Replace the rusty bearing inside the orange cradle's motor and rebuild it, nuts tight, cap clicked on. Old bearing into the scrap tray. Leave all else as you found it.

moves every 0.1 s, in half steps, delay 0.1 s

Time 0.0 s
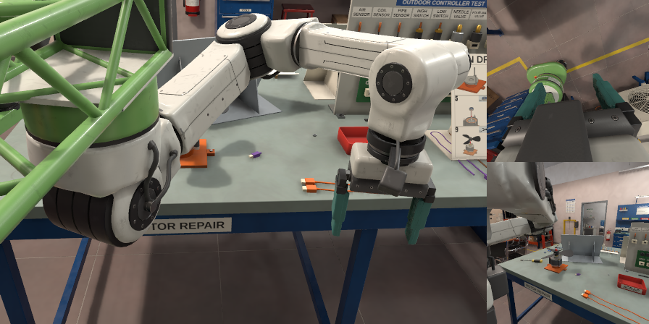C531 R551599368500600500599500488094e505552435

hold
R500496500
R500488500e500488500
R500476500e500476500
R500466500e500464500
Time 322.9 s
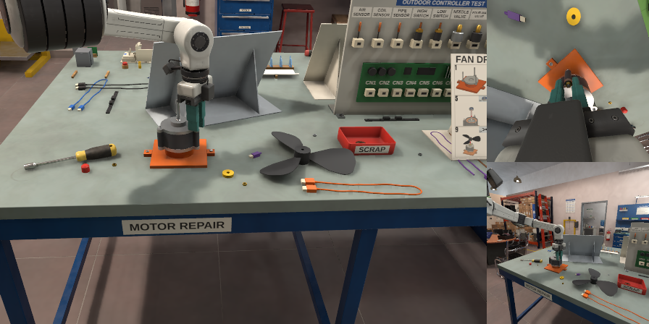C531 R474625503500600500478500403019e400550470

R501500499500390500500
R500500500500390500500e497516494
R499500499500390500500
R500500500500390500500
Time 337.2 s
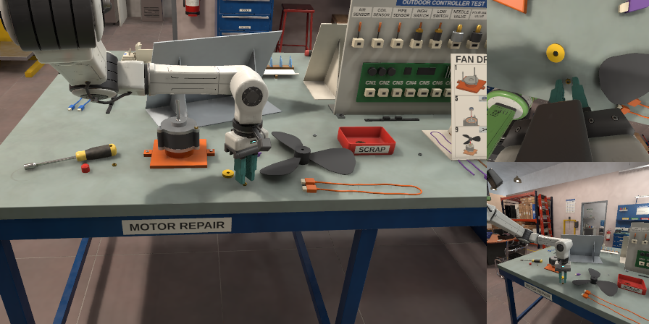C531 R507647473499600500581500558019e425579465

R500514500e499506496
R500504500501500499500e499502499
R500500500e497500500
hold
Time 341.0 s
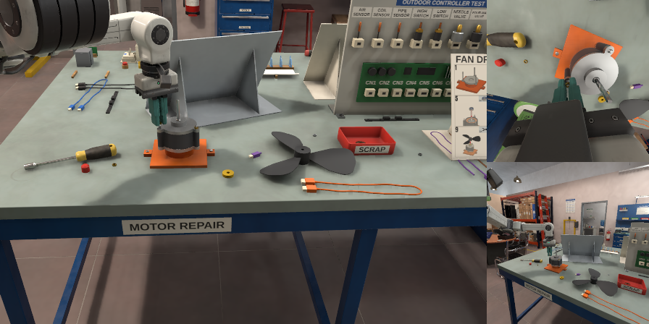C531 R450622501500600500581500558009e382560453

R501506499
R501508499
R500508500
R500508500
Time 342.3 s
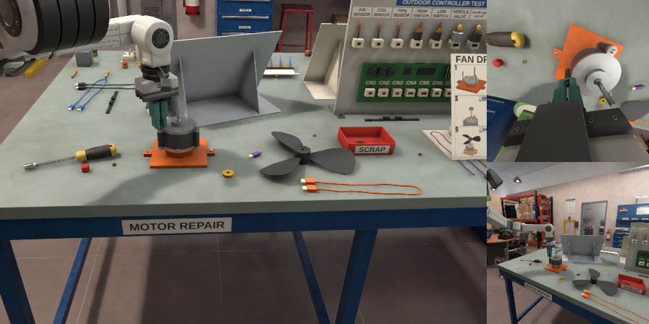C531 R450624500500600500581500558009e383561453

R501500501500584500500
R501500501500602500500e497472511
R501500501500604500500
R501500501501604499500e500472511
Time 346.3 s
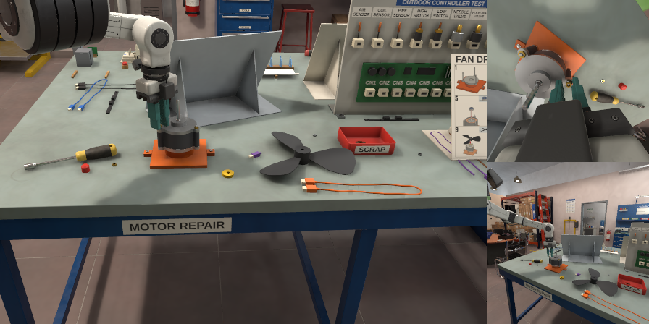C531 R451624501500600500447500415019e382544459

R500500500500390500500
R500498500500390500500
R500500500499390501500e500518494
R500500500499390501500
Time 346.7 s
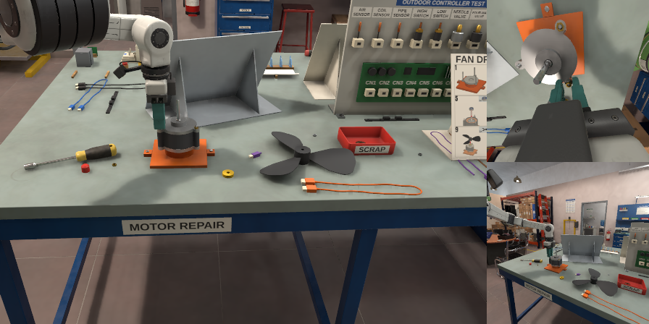C531 R451624501500600500535500406019e382549457

R500500500500390500500e500516494
R500500497500390500500
R500498500500390500500
R501500499500390500500e503526492
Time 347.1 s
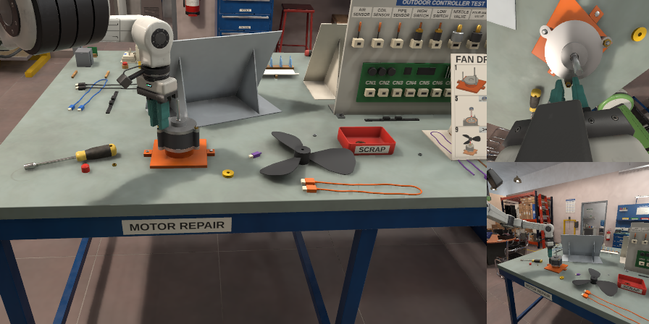C531 R451624500500600500592500460019e382554456

R500500500499390501500
R500498500499390501500e504524493
R500500500500390500500
R501500499500390500500e503530489
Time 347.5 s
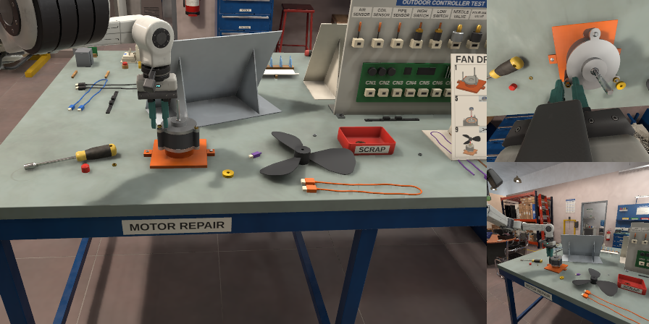C531 R451624501500600500596500529019e383558454

R500500500500390500500
R500498500500390500500e504526490
R500500500500390500500
R500500500500390500500
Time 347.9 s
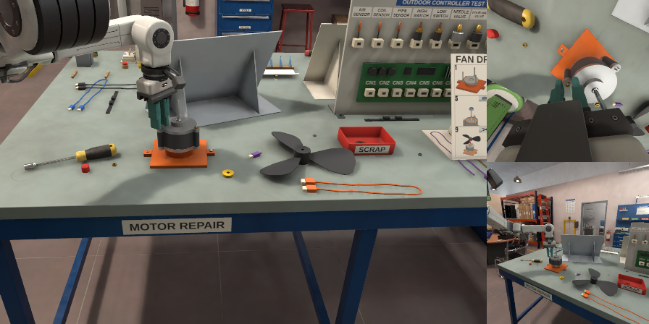C531 R451624501500600500536500593019e384566451

R500500500500398500500e510532487
R500498500500434500500
hold
hold
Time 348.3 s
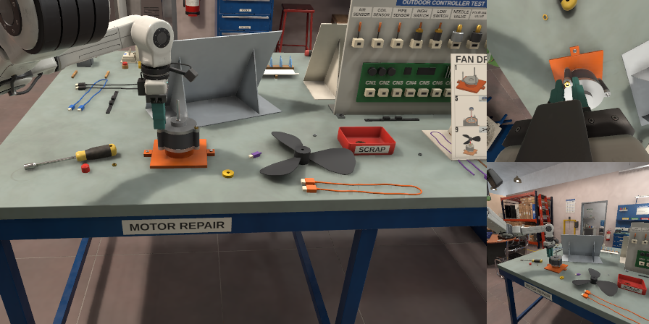C531 R451624501500600500488500599019e385570450

hold
R500502500500500500481
hold
hold
R500500500500508500500
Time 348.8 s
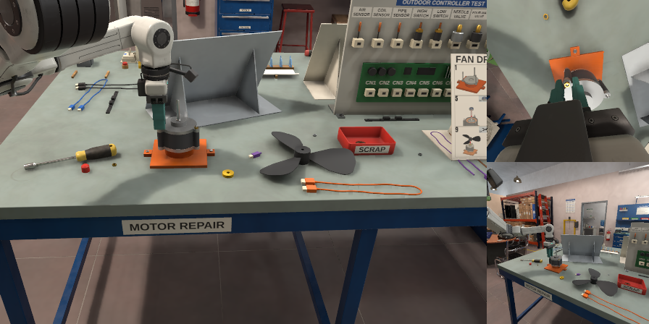C531 R451624501500600500488500599012e385571450

R500500500500544500500
R500500503501584501500e491470514
R500500503501606501500
R500500503500610500500e491464514
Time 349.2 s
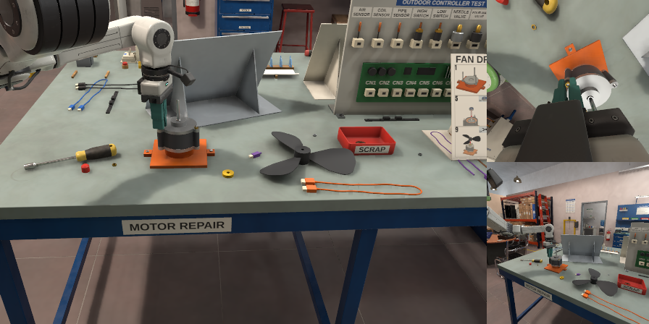C531 R451624500500600500537501593009e384566452

R500500503501610499500
R500500503501610499500e491464511
R500500503501610499500
R500500503503610500500
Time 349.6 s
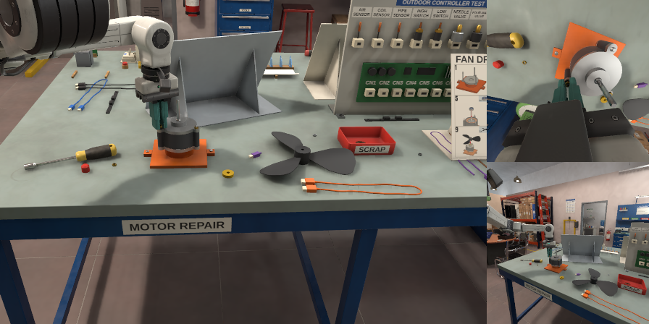C531 R451624500500600499592500539009e383559454

R501500504503610500500e497470511
R501500504501610499500
R501500504501610499500
R501500504503612500500e500470511
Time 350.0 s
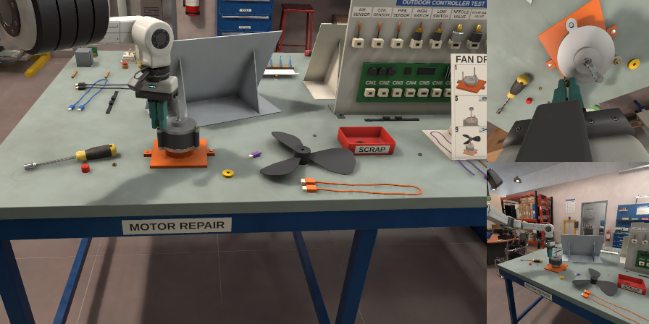C531 R450624500500600499592499461009e382554456

R503500503503612500500
R503502503501610499500
R503502503501610499500e503480509
R503502503501610499500
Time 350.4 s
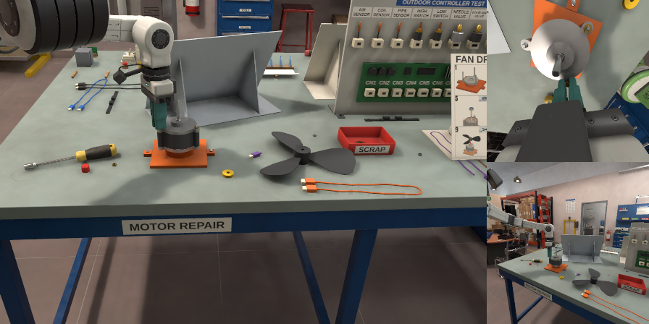C531 R450624500499600499546499411009e382550457

R503502503501610499500
R503502503501610499500e500480506
R503502503501612499500
R503502500501612499500
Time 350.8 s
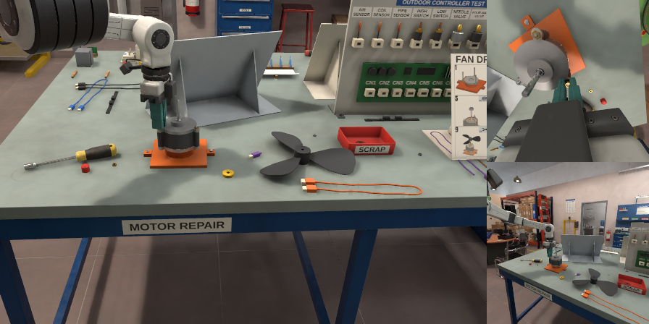C531 R450624500499600499459499409009e383545459

R503502500501610499500e503484506
R503502500500610497500
R503502500500610497500
R503502500501610499500e503484506
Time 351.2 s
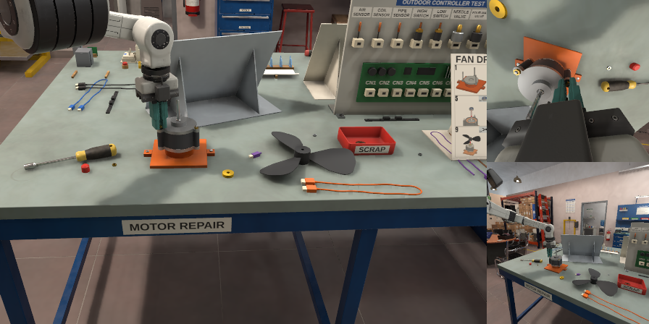C531 R450624500500600500410500456009e383542460

R503502500501610499500
R503502500500604500510
R503502500500568500500
hold
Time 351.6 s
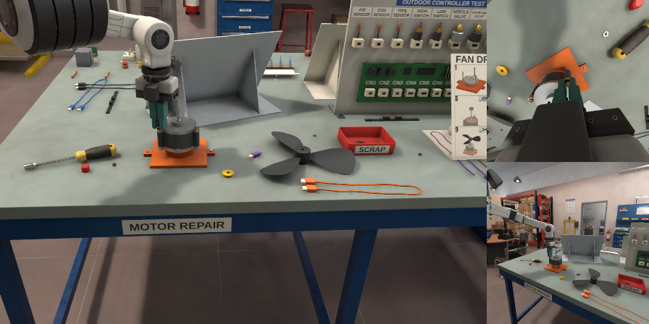C531 R451624501499600500405500531009e383539461

hold
hold
R500500500
R500498500500494500500
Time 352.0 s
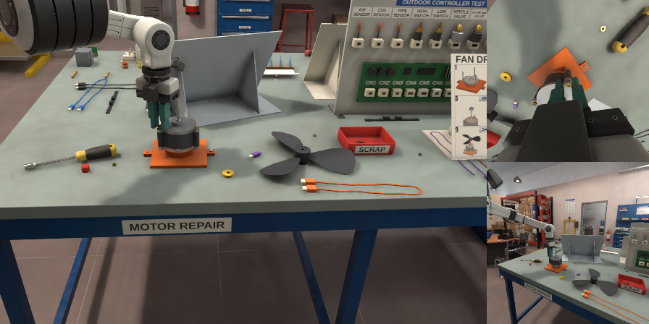C531 R451625501500600500406500533019e383540461

R500498500500456500500e499500499
R501500499500414500500
R500500500500394500500e494510494
R499500499500390500500
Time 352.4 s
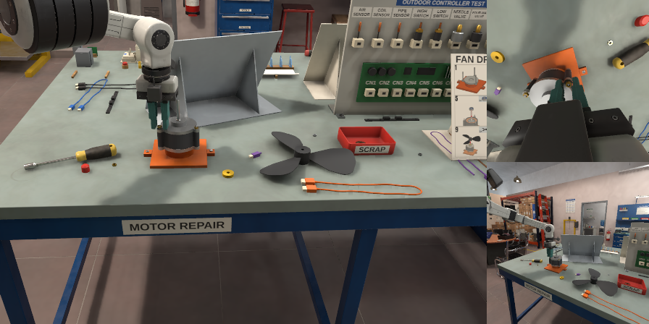C531 R451625501500600500401500483019e383541460

R500498500500390500500e494508494
R500500500500390500500
R500500500500390500500
R500500500499390501500e499516496
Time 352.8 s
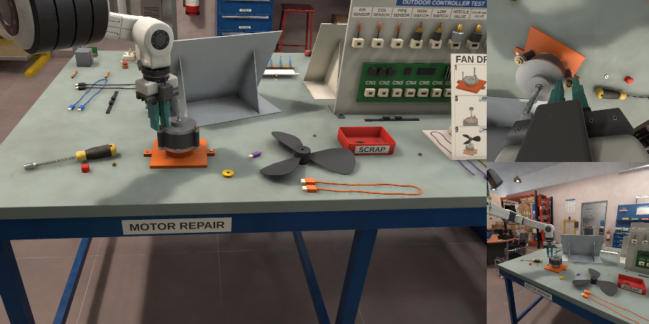C531 R451625501500600500444500417019e382544459

R500498500499390501500
R501500499500390500500
R500500497500390500500e499520493
R500498500500390500500
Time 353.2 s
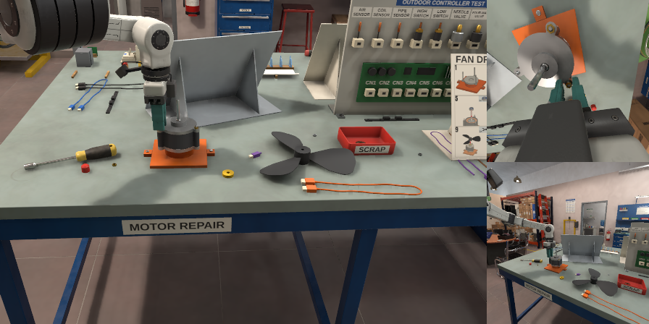C531 R451625501500600500511500401019e382547458

R500498500499390501500e500518494
R500500500500390500500
R500500500500390500500e499518493
R500500500500390500500
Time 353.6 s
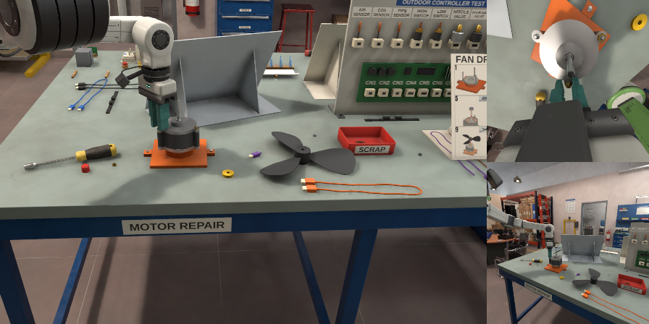C531 R451625501500600500585500448019e382553456

R500500500499390501500
R501500499500390500500e503526492
R501498499500390500500
R500498500500390500500
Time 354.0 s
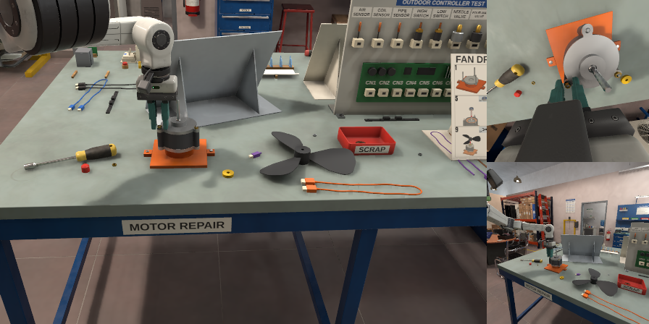C531 R451624501500600500597500525019e382558454

R500500500500390500500e504528490
R500500500500390500500
R500500500500390500500e506528489
R500500500500390500500
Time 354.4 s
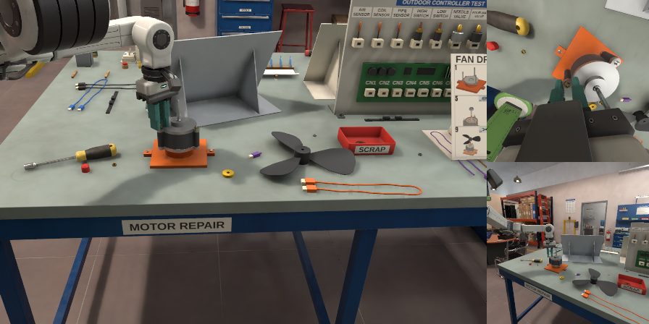C531 R451625501500600500549500587019e384565452

R500500500500390500500e509532489
R501500499500398500500
R500498500500434500500
hold
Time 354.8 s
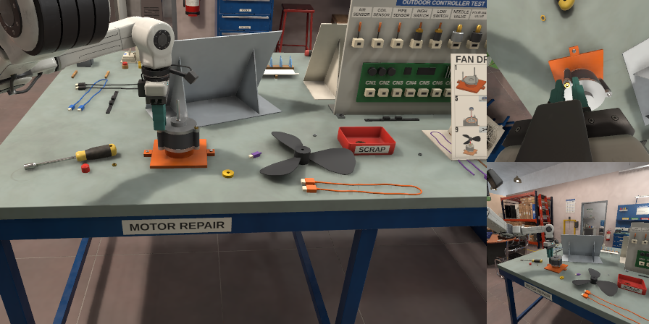C531 R451625501500600500487500599019e385570450

hold
hold
R500500500500500500481
hold
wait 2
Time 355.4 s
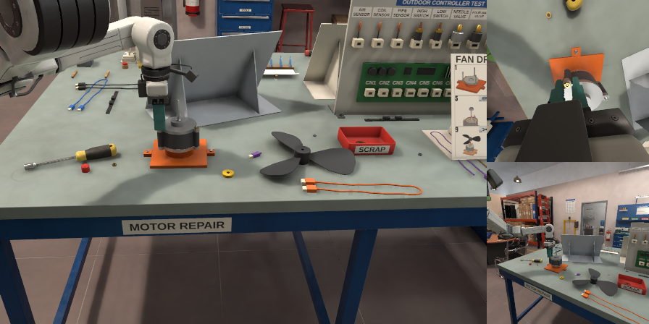C531 R451625501500600500482500598017e386571450

hold
hold
R499500501500524500500
R499500501500568500500e493474510
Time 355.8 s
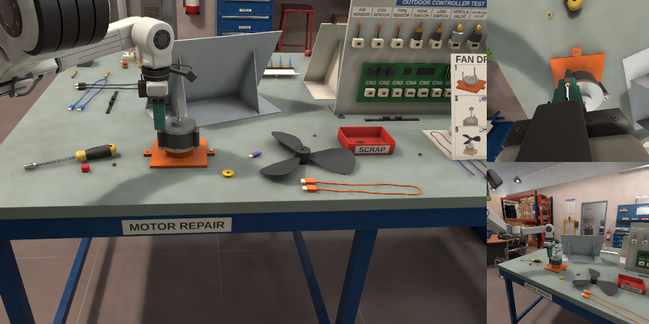C531 R451625500500600500483500599009e385571450

R499500501500598500500
R500500503501608501500e490462515
R500500503503612500500
R500500503503612500500e493464513
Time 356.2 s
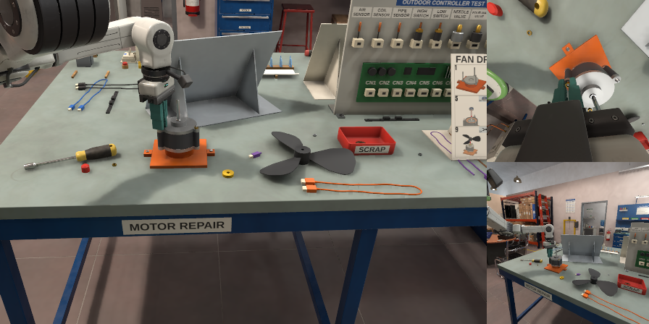C531 R451625500500600499550501587009e383564452

R500500503501612499500
R500500503501612499500
R500500503503612500500e495466513
R501500504503612500500
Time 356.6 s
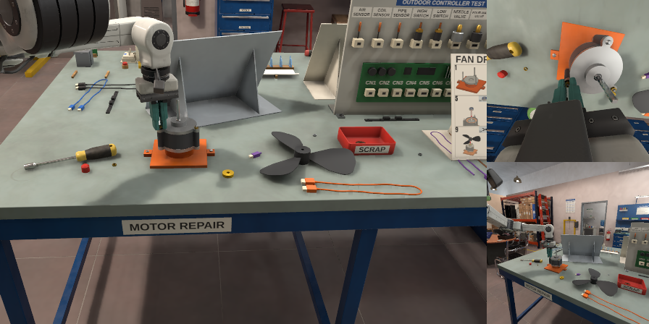C531 R451625500500600499597500524009e382557455

R501500504503612500500
R501500504501612499500e498472510
R501500504501612499500
R503500503503612500500
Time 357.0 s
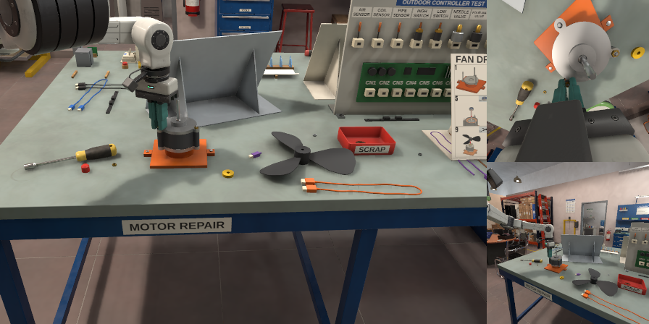C531 R450625500500600499584499446009e382551457

R503500503503612500500e500474508
R503500503501612499500
R503500503501612499500
R503500503501612499500e503478509
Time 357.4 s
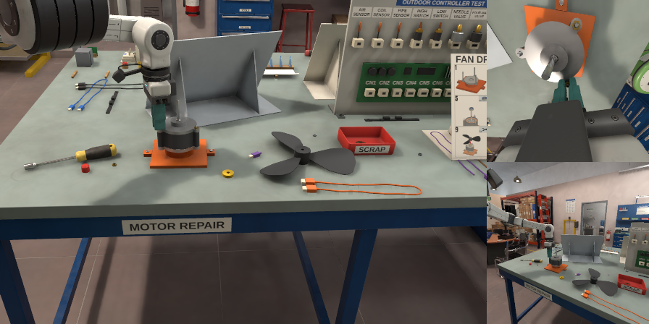C531 R450625500500600499529499404009e382548458

R504500502501612499500
R504500502501612499500
R504500502501612499500
R503500500501612499500e503482506
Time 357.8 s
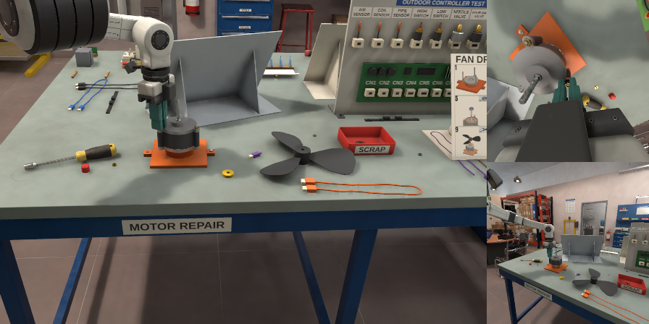C531 R450625500500600500451499413009e382544459

R503500500501612499500
R503500500500612500500
R503500500500610500500e503486506
R503500500499610499500
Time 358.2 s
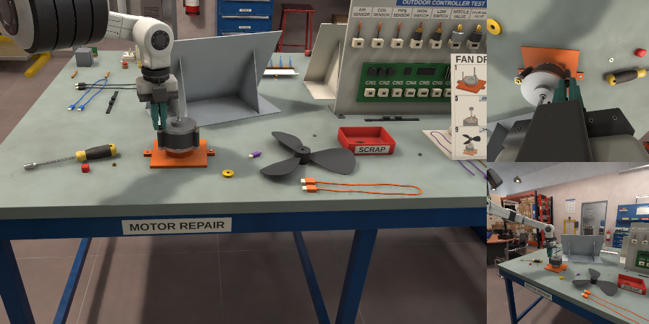C531 R450625501499600500401499485009e383540461

R501500499499586499510
R501500499501544499500
hold
hold
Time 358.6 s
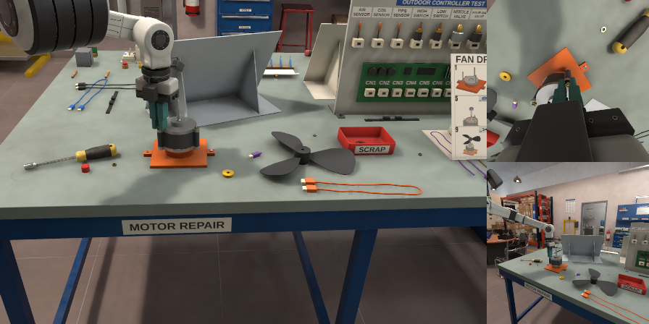C531 R451625501500600500406500534009e383539461

hold
R500500500
R500500500500476500500e501496501
R500500500499432501500
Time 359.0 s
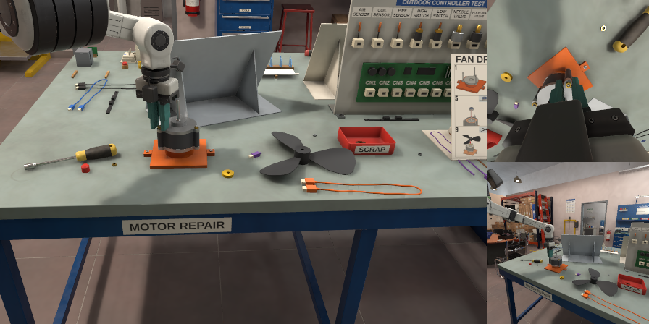C531 R451625501500600500405500532019e383539461

R500498500499402501500
R500500500500392500500e494510494
R499500501500390500500
R500498500500390500500
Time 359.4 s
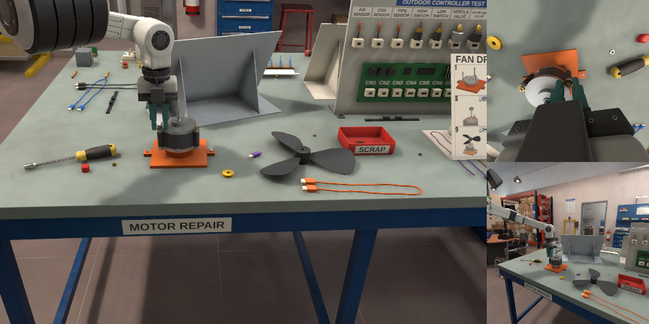C531 R451625501500600500407500464019e383542460

R500498500500390500500e497516494
R499500499500390500500
R500500500499390501500e499514496
R500500500499390501500
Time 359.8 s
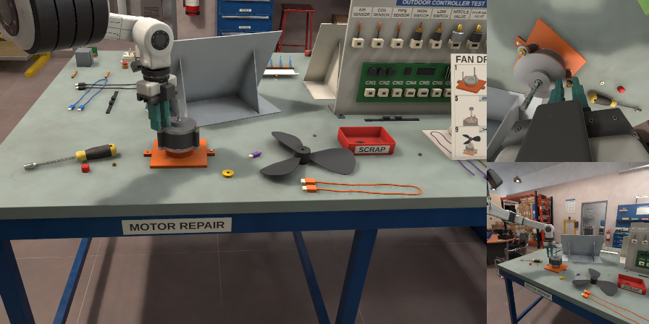C531 R450625501500600500461500408019e382545459

R500500500500390500500e499512496
R500500500500390500500
R501498499500390500500
R501500499500390500500
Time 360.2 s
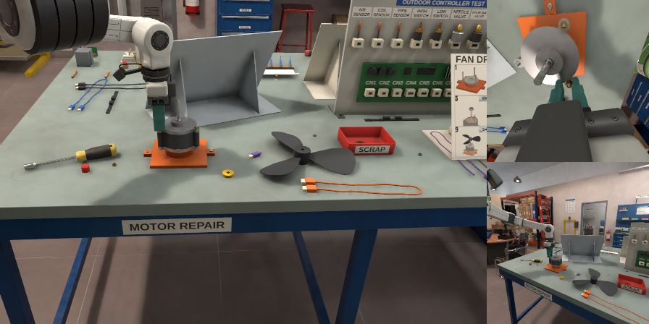C531 R451625501500600500540500408019e382549457

R500498500500390500500e499518493
R500500500499390501500
R500500500499390501500
R500500500500390500500e502526490
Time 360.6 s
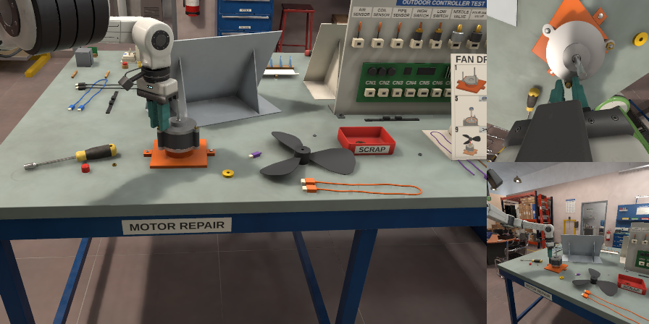C531 R451625501500600500594500465019e382554456

R500498500500390500500
R501498499500390500500e502524490
R501500499500390500500
R500500500500390500500e504528490
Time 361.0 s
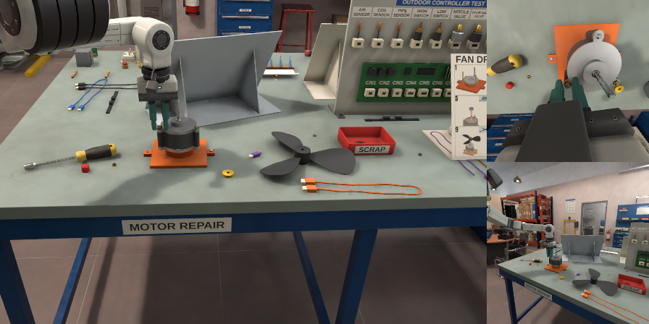C531 R451625501500600500590500543019e383560454

R500500500500390500500
R500500500500390500500e506530489
R500500500500390500500
R499500499500390500500e509532489
